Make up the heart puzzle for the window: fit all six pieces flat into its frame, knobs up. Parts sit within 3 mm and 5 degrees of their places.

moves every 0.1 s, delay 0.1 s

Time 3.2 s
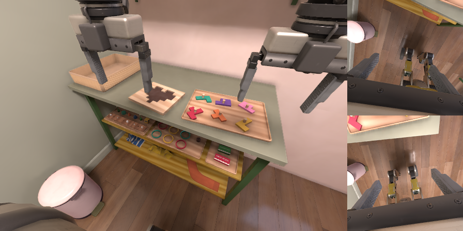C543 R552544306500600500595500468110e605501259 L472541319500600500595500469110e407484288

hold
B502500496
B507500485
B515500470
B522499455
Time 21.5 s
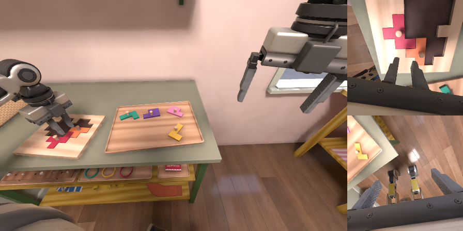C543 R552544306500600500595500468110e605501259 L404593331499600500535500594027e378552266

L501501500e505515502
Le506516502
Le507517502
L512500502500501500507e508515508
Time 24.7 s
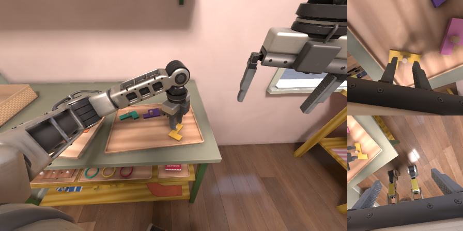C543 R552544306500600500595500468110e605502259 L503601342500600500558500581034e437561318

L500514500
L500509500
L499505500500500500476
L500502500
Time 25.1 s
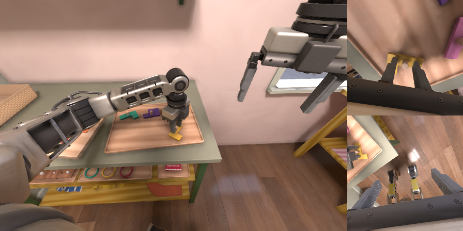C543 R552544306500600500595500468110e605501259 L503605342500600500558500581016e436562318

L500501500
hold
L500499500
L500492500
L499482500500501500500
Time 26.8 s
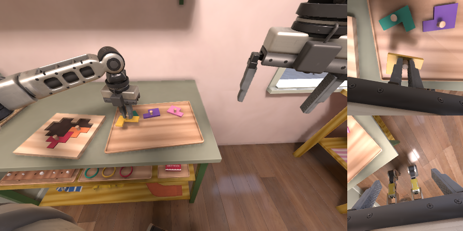C543 R552544306500600500595500468110e605501259 L450590345498600500598502479013e395543301

L448500504499532501500
L448500503499532501500
L448500503499531501500
L448500503499531501500
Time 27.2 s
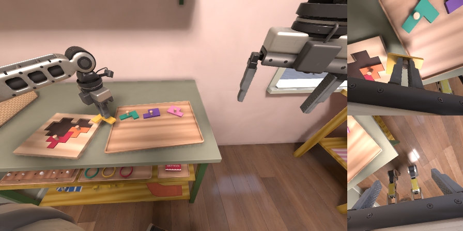C543 R552544306500600500595500468110e605501259 L427590347497600500578502437013e385538289

L448500504499532501500
L448500504499532501500
L448500503499532501500
L449500503499532501500
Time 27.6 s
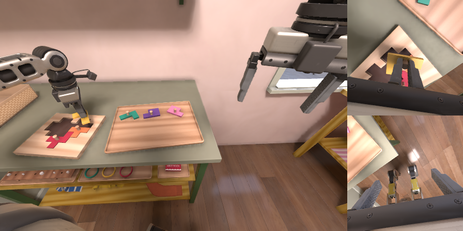C543 R552544306500600500595500468110e605501259 L404590348497600500540501408013e381535281

L451503503499532501500
L455508503499531501500
L465515502499526501500
L478520501500520501500
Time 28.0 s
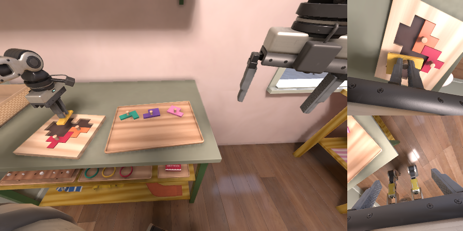C543 R552544306500600500595500468110e605501259 L385594350496600500497500400013e379533278

L489519501500512501500
L495514500
L499507500
L501502500500500501500
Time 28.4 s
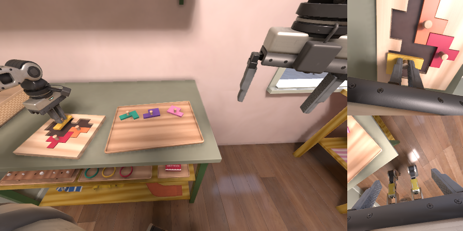C543 R552544306500600500595500468110e605501259 L382600350495600500487500401013e379534278

hold
hold
L500502500
L500505500
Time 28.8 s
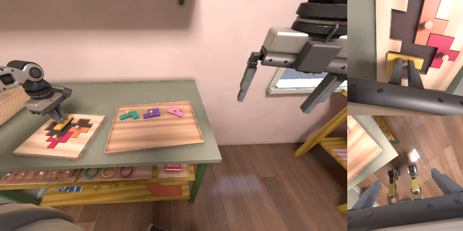C543 R552544306500600500595500468110e605501259 L382600350494600500487500401013e379534279

L501505500
L501503500
hold
L501501500
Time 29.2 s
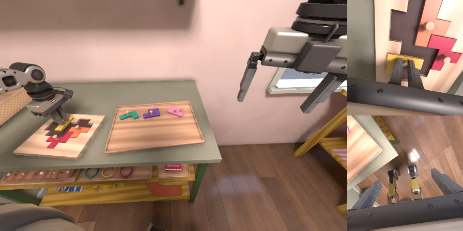C543 R552544306500600500595500468110e605501259 L383602350494600500487500401013e380534279

L501502500500500498500
L501503501500500496500
L500504501500500496500
L499504501500500497500
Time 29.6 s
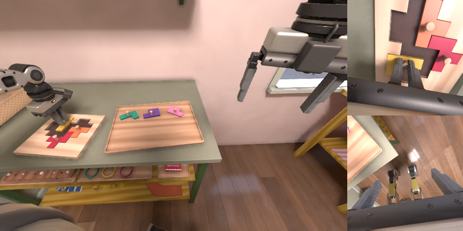C543 R552544306500600500595500468110e605501259 L383603350498600500487500401013e380535279

L499503500
hold
hold
L500501500500500500514
hold
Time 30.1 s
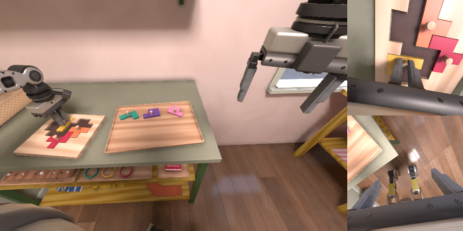C543 R552544306500600500595500468110e605501259 L383604350500600500487500401013e380535279

hold
hold
L500495499
L500487500
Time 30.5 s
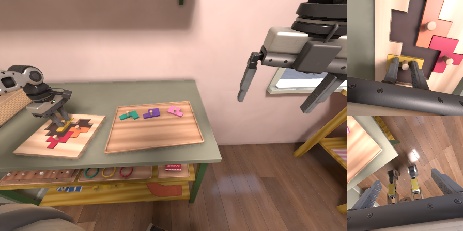C543 R552544306500600500595500468110e605501259 L383604350500600500487500401027e380535279

L506480501
L517476503
L529480506
L542488509
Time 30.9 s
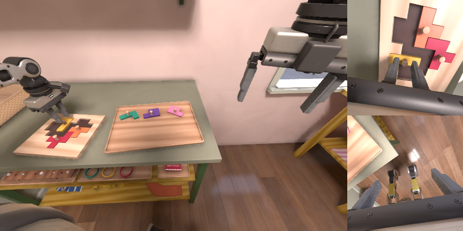C543 R552544306500600500595500468110e605501259 L388595351500600501487501401027e380534280

L550495509499499500507
L552499509
L552500510e513508523
L552500510
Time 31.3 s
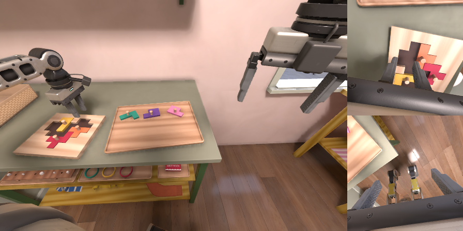C543 R552544306500600500595500468110e605501259 L409593355500600500488500401034e385538289

L552500510
L552501510500499500500
L552500510
L552500510
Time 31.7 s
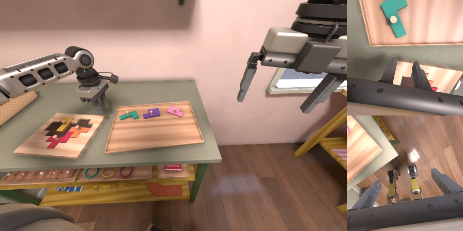C543 R552544306500600500595500468110e605501259 L432593359499600500489500401034e394543300

L551500509
L551500509
L550500510500499499500e533503524
L549501510
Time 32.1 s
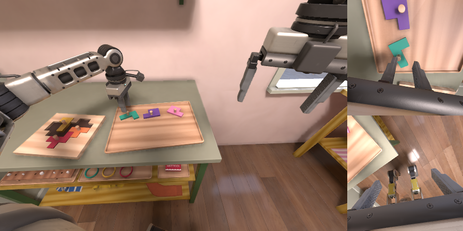C543 R552544306500600500595500468110e605501259 L454593363500600500489500401034e408546312

L543503508
L535506506
L524509505
L514511503
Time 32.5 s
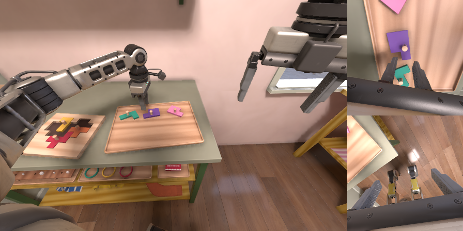C543 R552544306500600500595500468110e605501259 L472594367500600500490500401034e420548318

L506509501
hold
hold
hold
